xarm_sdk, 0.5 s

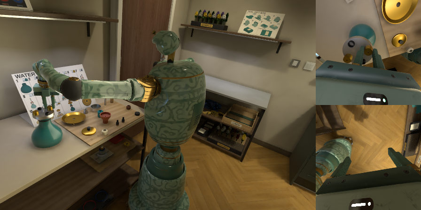R 192 -568 175, 0 0 -100, 0 -100 0, 110. L 523 475 206, 0 0 -100, -61 -79 0, 25. Base. Camera -384 918 716, 44 -78 -44, -83 -54 13
right.set_servo_cartesian([191.8, -568.5, 174.7, -180.0, 0.1, 0.0])
right.set_gripper_position(850)
left.set_servo_cartesian([522.5, 475.0, 206.1, -180.0, -0.2, -37.7])
left.set_gripper_position(193)
base.move(0.0, 0.0, 0.0)

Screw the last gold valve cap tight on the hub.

right.set_servo_cartesian([191.6, -568.3, 174.8, -180.0, 0.0, 0.0])
left.set_servo_cartesian([522.7, 475.7, 206.5, -180.1, 0.2, -96.3])
left.set_gripper_position(0)
base.move(0.1, -0.1, 0.0)
